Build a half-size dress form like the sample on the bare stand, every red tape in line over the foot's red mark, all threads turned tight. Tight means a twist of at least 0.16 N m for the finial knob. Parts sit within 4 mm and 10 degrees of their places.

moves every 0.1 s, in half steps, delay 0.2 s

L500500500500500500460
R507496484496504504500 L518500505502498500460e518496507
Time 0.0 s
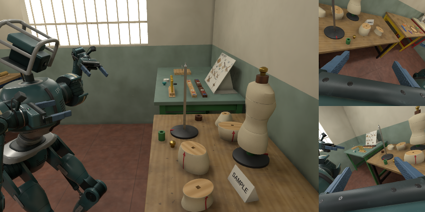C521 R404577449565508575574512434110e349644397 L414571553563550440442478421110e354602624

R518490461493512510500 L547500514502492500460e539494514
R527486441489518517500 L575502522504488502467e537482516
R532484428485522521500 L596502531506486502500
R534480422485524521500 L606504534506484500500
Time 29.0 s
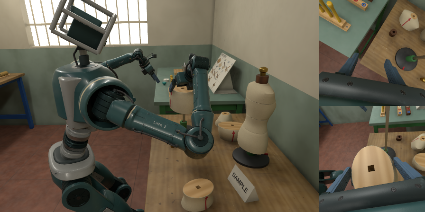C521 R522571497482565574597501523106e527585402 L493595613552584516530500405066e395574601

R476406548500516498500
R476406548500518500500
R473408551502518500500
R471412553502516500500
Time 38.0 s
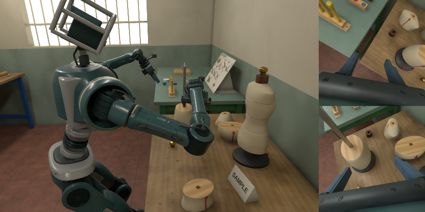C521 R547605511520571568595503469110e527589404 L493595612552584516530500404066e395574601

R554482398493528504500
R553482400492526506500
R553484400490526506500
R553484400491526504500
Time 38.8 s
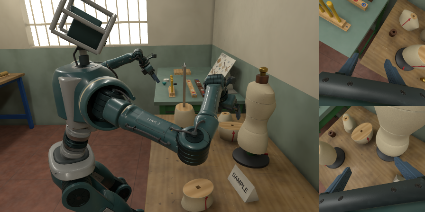C521 R572597463539581544573502432110e518578378 L493595612552584516530500404066e395574601

R543484414493522504500
R532490434495518503500
R520494460496512501500
R508496483
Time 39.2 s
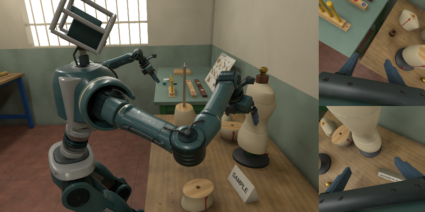C521 R579594448543583535562501422110e514575373 L493595612552584516530500405066e395574601

hold
hold
R500502500
B498497497
R500500500 B494492493
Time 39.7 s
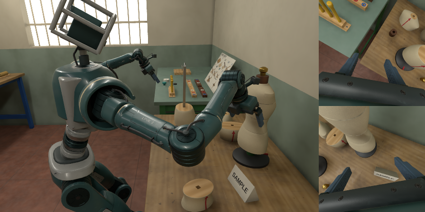C521 R581593445544584533561500421110e514574373 L493595612552584516530500405066e395574601

B491486489
B487480485
B484476481
B482472478
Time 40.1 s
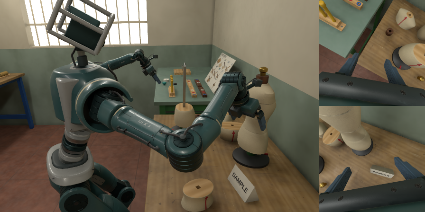C521 R579594431545584531558499418110e510574363 L498595601553584514526500403066e398574595

B480469475
B478467473
B477466472
B477466473
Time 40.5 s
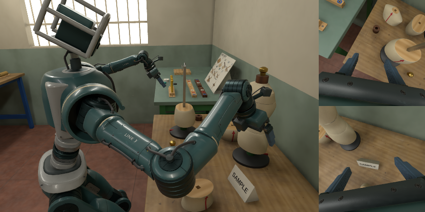C521 R574594406547584528552500415110e500574340 L505595581553584511519500402066e406575580

B477466473
B479468474
B481470476
B483474479
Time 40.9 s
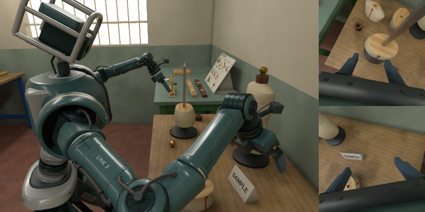C521 R566593375549584524545500411110e487574316 L512594556554584506511500401066e413575563

B485478483
B489483487
B493489491
B496495495
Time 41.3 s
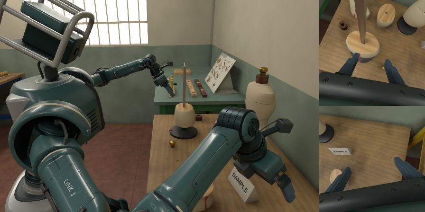C521 R559593355550584522540500408110e477574301 L515594538554584503506500400066e417574551

hold
hold
hold
hold
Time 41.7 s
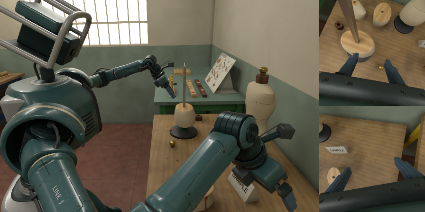C521 R558593353550584521539500408110e476574299 L515595536554584503505500400066e417574550

hold
L502508476500498498540
L505516448500494496540
L507522424502492496540
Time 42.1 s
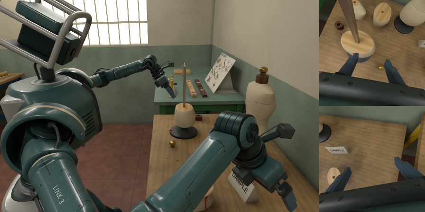C521 R558593353550584521539500408110e476574299 L516595534555584503505500400068e418575549

L507526412502492494534
L508530406502492494500
L508530404500490494500
L506530404500490494500
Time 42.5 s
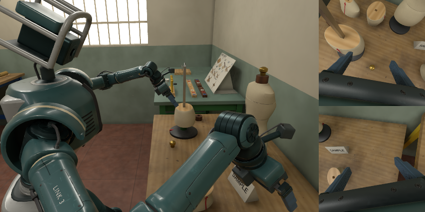C521 R558593353550584521539500408110e476575299 L517601516558581508512502401104e424579547

L506530404502492492500
L506528402502492492500
L506528404500490494500
L508530404500490494500e571530449
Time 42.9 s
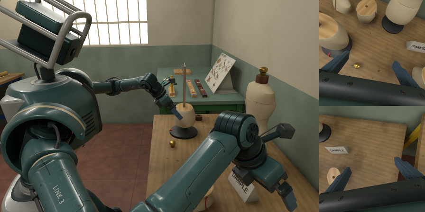C521 R558593353550584521539500408110e476574299 L519608495561578514519502402110e438587541

L508530404502490494500
L506530404502492494500
L506530404500492494500e569508435
L506530404502490494500e575480433
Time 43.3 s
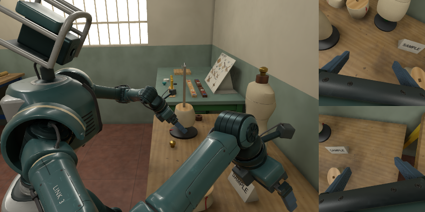C521 R558594353550584521539500408110e476574299 L521616472564574520528502404110e453594527

L506528404502490494500e575468427
L504530404500492494500e569462423
L506532406500492494500e563462415
L506532406502492496500e558460403
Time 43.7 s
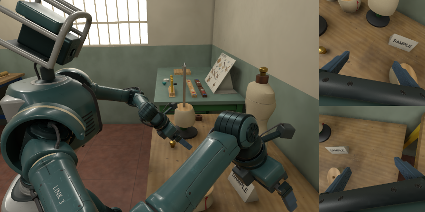C521 R558593353550584521539500408110e476575299 L523621453566571525534502406110e469588511

L504530406502492496500e550460395
L504528406502490494500e540462387
L506530406500490494500e528466386
L507530408500492494500e516472384
